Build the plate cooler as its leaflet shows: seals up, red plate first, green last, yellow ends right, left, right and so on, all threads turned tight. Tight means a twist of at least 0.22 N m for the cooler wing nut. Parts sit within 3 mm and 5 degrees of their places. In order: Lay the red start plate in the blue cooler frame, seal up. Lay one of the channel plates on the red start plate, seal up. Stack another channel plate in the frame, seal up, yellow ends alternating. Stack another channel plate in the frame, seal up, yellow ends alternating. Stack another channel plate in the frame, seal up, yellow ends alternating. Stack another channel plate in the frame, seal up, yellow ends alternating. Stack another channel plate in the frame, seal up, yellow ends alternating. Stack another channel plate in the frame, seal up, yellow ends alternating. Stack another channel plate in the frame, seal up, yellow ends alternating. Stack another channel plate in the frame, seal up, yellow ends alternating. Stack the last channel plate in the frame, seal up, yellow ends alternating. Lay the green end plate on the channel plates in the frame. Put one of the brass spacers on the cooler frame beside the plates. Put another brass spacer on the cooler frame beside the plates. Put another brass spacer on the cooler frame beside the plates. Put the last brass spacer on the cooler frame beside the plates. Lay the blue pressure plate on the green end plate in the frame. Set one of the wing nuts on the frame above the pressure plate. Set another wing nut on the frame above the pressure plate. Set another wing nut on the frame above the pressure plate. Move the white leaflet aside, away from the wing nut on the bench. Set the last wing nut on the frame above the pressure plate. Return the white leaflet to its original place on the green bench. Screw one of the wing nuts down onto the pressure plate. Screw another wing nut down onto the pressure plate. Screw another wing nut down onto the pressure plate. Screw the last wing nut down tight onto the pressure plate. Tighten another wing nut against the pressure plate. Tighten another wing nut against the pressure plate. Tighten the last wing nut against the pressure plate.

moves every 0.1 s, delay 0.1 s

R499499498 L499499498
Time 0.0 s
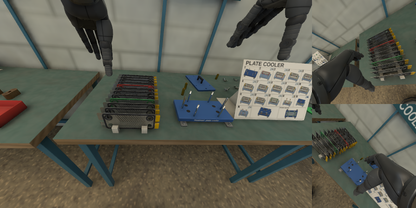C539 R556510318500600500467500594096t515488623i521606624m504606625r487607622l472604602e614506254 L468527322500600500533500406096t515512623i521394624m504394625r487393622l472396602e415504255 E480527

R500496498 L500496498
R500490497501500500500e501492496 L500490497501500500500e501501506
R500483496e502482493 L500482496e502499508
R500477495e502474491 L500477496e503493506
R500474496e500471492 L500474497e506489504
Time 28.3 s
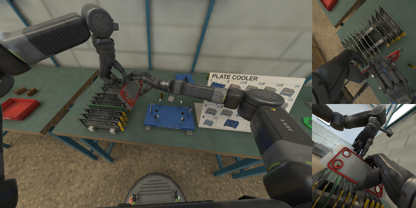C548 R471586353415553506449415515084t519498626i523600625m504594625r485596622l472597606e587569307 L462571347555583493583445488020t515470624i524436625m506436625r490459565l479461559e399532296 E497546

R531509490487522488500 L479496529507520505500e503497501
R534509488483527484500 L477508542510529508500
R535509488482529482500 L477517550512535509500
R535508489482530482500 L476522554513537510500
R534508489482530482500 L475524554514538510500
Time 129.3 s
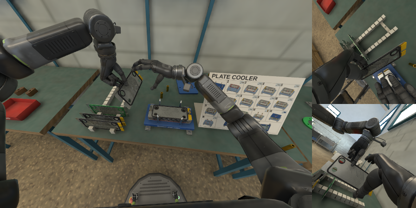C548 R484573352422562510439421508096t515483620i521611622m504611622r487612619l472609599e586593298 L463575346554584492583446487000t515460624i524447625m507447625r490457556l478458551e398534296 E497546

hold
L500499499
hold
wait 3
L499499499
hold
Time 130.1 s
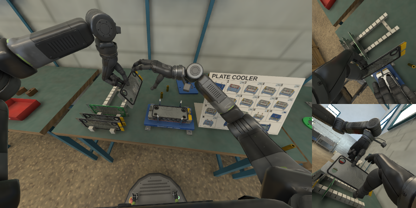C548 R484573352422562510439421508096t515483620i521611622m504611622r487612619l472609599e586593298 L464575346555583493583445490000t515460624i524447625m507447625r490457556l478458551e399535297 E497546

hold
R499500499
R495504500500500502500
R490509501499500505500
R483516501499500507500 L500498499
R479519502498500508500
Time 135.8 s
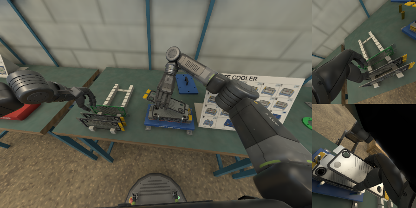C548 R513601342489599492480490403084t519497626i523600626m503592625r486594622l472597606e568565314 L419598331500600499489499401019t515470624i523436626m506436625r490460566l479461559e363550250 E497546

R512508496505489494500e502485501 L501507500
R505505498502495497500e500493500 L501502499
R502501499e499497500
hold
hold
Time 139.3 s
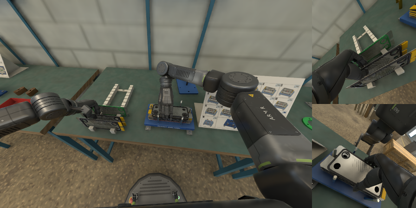C548 R517617341510599497492498400087t519496625i523602625m503594625r485596621l472597606e564558316 L419615330501600500488500401002t515462625i524445626m506445626r490460566l478461559e362555249 E497546

Rt498487494i499509495m501518497r501513498l500512493 Lt502487495i498505497m499504497r500500498l500500498
Rt497490495i499508496m501520496r502511498l500510494 Lt502479491i497508496m499507495r500500497l501500497
Rt497494497m501512497r502511498 Lt502479491i498509496m499509495
Rt500498499i499504497m500502499l500503498 Li498511496m500510495r500500497l501499498
R501498499t499499500m500497501 Lr500500497l501500498
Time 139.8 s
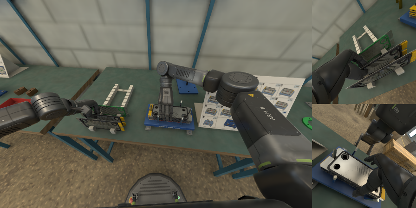C548 R517616341510599497492498400096t517484620i522607624m504615622r487609620l472608600e564558315 L419615330501600500488500401000t515460624i524446626m506446625r490460563l479461557e362555249 E497546

R501495499 L501496499l500500498
R501484499t501499500 L501490499r500500497l500500498
R501473499t500499500m500499500e502480499 L501484499
R499463499499503502500t499500500e501474500 L502476499r500499497l500499498
R497457501498508504500e501476500 L501467499
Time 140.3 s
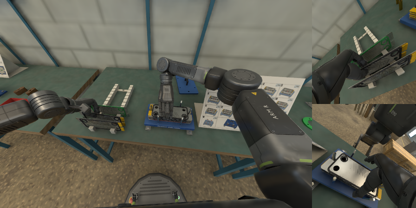C548 R517610341510599497492498400096t517483621i521607624m504612623r488612619l472609599e565554315 L419612330500600500488500401000t515460624i525446626m507446625r490460559l479460554e362554248 E497546

R493462504495515508500e503487499 L501458499
R488469506492522512500 L502451500r499499498l500499498
R485475507490527514500 L506453502498497499500
R484477507489529516500 L510458503496492498500
R484478507490529516500 L518471506493483495500r500498499
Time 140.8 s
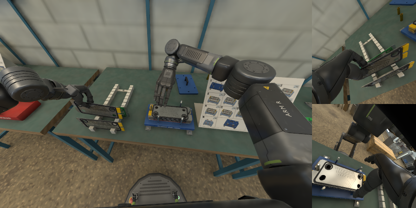C548 R510591344488598485459481411096t515483621i521607624m504611623r488612619l472609599e570550315 L420589331501600498491498400000t515460624i525447626m507446625r490458556l478458551e363548252 E497546

R484478506490529516500e527517494 L526482510490476492500
R484479505490529516500e530528491 L530489512488472491500e519483545
R484479505489530517500e530535489 L532492512488469491500e524482543
R484478505490530517500e528535487 L532493511488469491500
R483478504490530516500e527533484 L532494511487469490500
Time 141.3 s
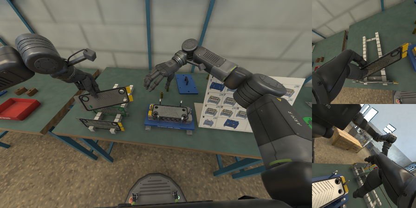C548 R500580347454587483431453445096t515483621i521607624m504611623r488612619l472609599e582560311 L433581335518597485531480407000t515460624i525447626m507446625r490457556l478458551e371541270 E497546

R482478503490530517500e524533483 L531494511487468490500
R482480503491529517500 L531494510488469490500
R483484503491527515500 L531495510488469490500
R483488502492524513500 L531494510488469490500
R485500501495516509500 L530494510488470490500
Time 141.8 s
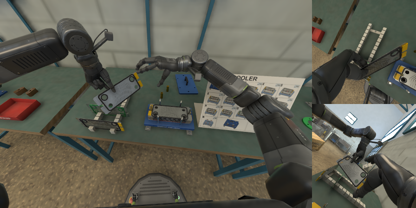C548 R490569351427568501432427494096t515483621i521607624m504611623r488612619l472609599e594574302 L451578341546587481569452446000t515460624i525446626m507446625r490457556l478458551e385537287 E497546

R488510499498508505500 L528495508489472491500
R492512499 L521496506492478493500
R495509499 L514497504495486495500
R497504499 L506497501
L502498499499498499500
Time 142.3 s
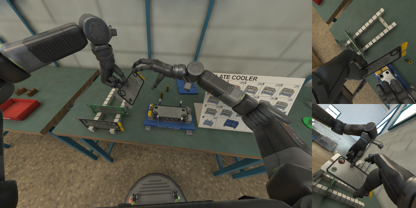C548 R484572352422562509438422508096t515483621i521607624m504611623r488612619l472609599e594579300 L464576346563577491576436489000t516460624i525446626m507446625r490457556l478458551e395537295 E497546

hold
hold
hold
hold
L499499499
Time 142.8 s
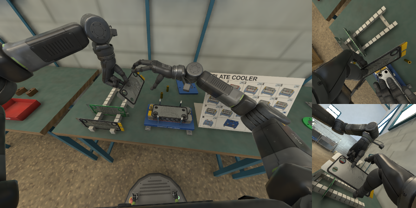C548 R484573352422562509438422508096t515483621i521607624m504611623r488612619l472609599e594580300 L465576346564576492576435491000t516460624i525446626m507446625r490457556l478458551e396537296 E497546

hold
hold
hold
R496503499499501500500
R490509500498502501500
R483515501497502501500
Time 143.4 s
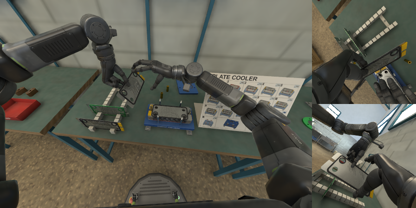C548 R483573352422562509438422508096t515483621i521607624m504611623r488612619l472609599e594580300 L465576346564576492576435491000t516460624i525446626m507446625r490457556l478458551e396537296 E497546

R479517502496502501500
R478517501497502501500e485506505
R481515500e487505505
R487509500500501500500e489505503 Le500497499
R492507500 L500498498
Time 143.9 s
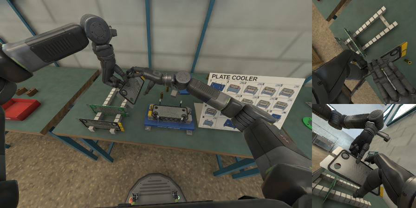C548 R473582353421561509440421514096t515483621i521607624m504611623r488612619l472609599e587584302 L465576346564576492576435491000t516460624i525446626m507446625r490457556l478458551e396537296 E497546

R496502499
Ri500505497
R500499499i501506497
Ri501507496
Rt501509503i501502500m500494502r500492502l500496503
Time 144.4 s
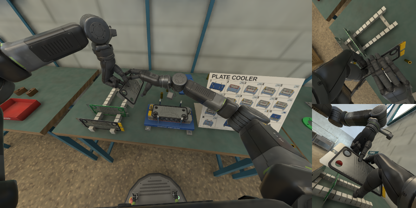C548 R470584354422561509440421515096t515483621i521608623m504611623r488612619l472609599e585585303 L464576346564576492576435491000t516460624i525446626m507447625r490457556l478458551e396536295 E497546

Rt502515505i501499501m500492502r499492502l498496503
Ri501492503m499492501r498492502l498496503
Rt502515504i501492503m499492501r497492502l499496503
Rt501512502i501492502m499492500r498492502l501496502
Rt501513501i501492502m500492500r500492501l501496502 Lt502481492i496512495m498508496
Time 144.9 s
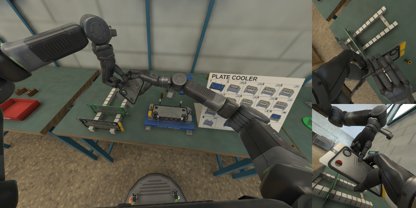C548 R470584354422561509440421515091t517497625i522604625m503602624r486602622l470605602e584585303 L464576346564576492576435491000t516460624i525446626m507447625r490457556l478458551e396536295 E497546

Rt502515501i502492502m500492500r501492501
Ri502492502m501492500r501492501l501498501
Rm501492500r500492501l501498501
Rl501498501
Rt498514502l501498501
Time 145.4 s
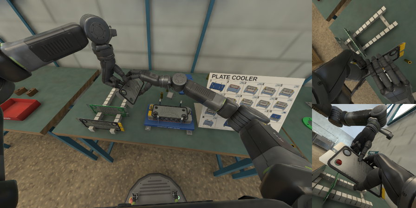C548 R470584354422562509440421515085t520499626i524602625m503596625r485597623l472600605e584585303 L464576346564576491576435491000t515460624i523446626m506447625r490457556l478458551e396536295 E497546

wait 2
Lt501490496i499506497m500504498
Lt501500500i500501500m500501500
Lt500501500i500499500m500499500
Lt500501500i500498500m500498500
L501499499t500501500i499498500m500497500
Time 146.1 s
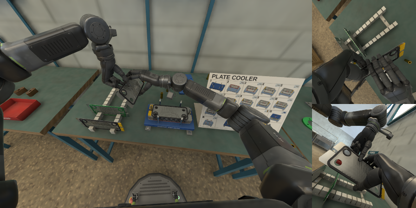C548 R470584354422562509440421515086t520497626i524601626m503595625r485596623l472598606e584585303 L464576346564576492576435491003t515462624i523444626m506445625r490457556l478458551e396536295 E497546

Lt500502500i500497500m500497500
Lt500507500i500492500m500492500r500502504l500501503
Lt500507500
Lr500502507l501502506
Lr500500504l500501504
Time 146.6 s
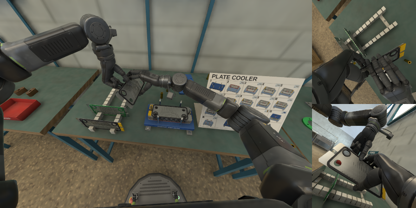C548 R470585354422562509440421515086t520497626i524600626m504595625r485596623l472598606e584585303 L464576346564576492576435491018t515469624i523436626m506437625r490459560l478460554e396536295 E497546

Lt500501500i500500499r500500504l500500502
Lr500500502l500500502
Re498504500 Lr500500502
Re495511497 Lr500500502
Re492517495 Ll501500502
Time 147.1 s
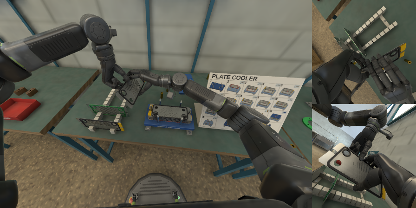C548 R470584354422562509440421515086t520497626i524600626m504595625r485596623l472598606e584586303 L464576346564576492576435491019t515470624i523436625m506436625r490459564l478461558e396536295 E497546

Re489519494 Lr500501501
Re488521494 Lr500501501
R501498499e488518494 L499498499
R502500498e494511495 L496494499
R506502498499501500500 L492489499501501501500
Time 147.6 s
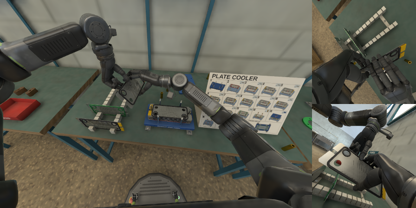C548 R471584354422562509440421515086t520497626i524600626m504595625r485596623l472598606e579596300 L464576346564576492576435491019t515470624i523436625m506436625r490460566l479461560e396536295 E497546

R514506495498505498500 L484485499501503501500
R519508494496508496500 L480483498502506502500
R518506493495510495500 L482490495504509503500
R515504494495511494500 L487499493505511504500
R514503495495512494500e530463503 L488503494505511504500
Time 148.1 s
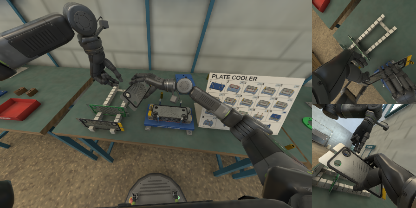C548 R478588352427567514438426527086t520497626i524600626m504595625r485596623l472598606e588593297 L455571345560579489576439480019t515470624i523436625m506436625r490460566l479461560e392534292 E497546

R514503495495511494500e526462502 L488503494505511504500
R514503493494511495500e519478497 L487504493505513504500
R515503492493513494500e510502491 L486506490506516505500
R517505492492516492500e505517489 L484509488507518506500
R519503494492518492500 L484509488508519506500
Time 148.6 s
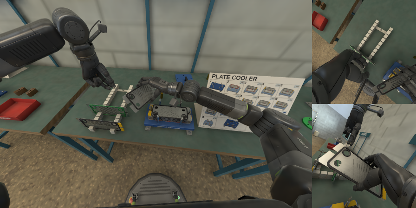C548 R487592349441578523439439552086t520497626i524600626m504595625r485596623l472598606e600584294 L447574341548586482572450452019t515470624i523436625m506436625r490460566l479461560e384536285 E497546

R522505494491520491500 L481512486509523507500
R527507492488526488500 L475516482512530509500
R532509490486531485500 L470519478515535511500e470514460
R533509490485532484500 L469520476515536512500e470514453
R534509490485532484500 L469520476515537512500
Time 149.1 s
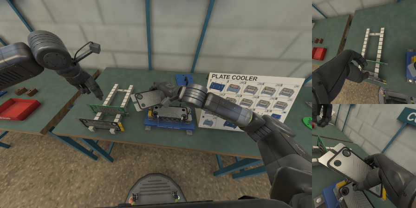C548 R501596345468591525460463584086t520497626i524600626m504595625r485596623l472598606e600588293 L434583333526595483544473415019t515470624i523436625m506436625r490460566l479461560e373542273 E497546

R534511491484532484500e481489519 L470521477515537512500
R531511492486529485500 L473522479514533510500
R526512493488523487500 L479526483510525508500
R519511495491516490500 L487525488507517506500
R511508498495509494500 L495520494
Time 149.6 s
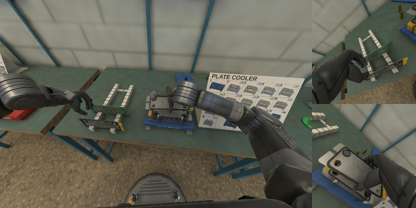C548 R518603341501600509502490600086t520497626i524600626m504595625r485596623l472598606e592584300 L419596323501600498492498400019t515470624i523436625m506436625r490460566l479461560e361551245 E497546

R505505499 L500512499501502501500
R502503499499501499500 L501506500
hold
hold
hold
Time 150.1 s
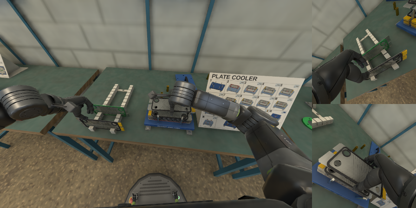C548 R520605340505600506508493599086t520497626i524600626m504595625r485596623l472598606e590585301 L418601323500600500487500401019t515470624i523436625m506436625r490460566l479461560e360553241 E497546

hold
hold
L502498500
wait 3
R501504500500500502500 L502505499t500497500i500503500m500503500
R502510500499500504500 L502513500t500496499i500501500m500502499
